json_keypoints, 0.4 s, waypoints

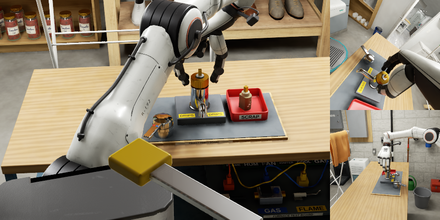R 594 -366 130, 1 1 -100, 25 97 1, 55, tips 22 28 177, 34 104 178, 8 104 178, -14 57 94, -31 55 85. Camera -642 7 858, 82 -18 -54, -24 -97 -3
{"arm": {"points": [593.3, -366.2, 250.1, 584.9, -401.8, 129.8, 603.6, -329.4, 130.4], "thumb": [21.7, 28.2, 176.5], "index": [33.9, 104.3, 178.1], "middle": [8.4, 104.2, 178.3], "ring": [-13.9, 57.2, 94.1], "little": [-30.5, 55.3, 84.6]}}

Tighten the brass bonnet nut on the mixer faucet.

{"arm": {"points": [593.8, -366.2, 249.5, 585.4, -398.1, 129.2, 602.5, -332.5, 129.7], "thumb": [21.7, 32.2, 176.5], "index": [33.9, 99.8, 178.1], "middle": [9.4, 99.2, 178.3], "ring": [-14.0, 57.2, 94.2], "little": [-30.3, 55.5, 84.6]}}
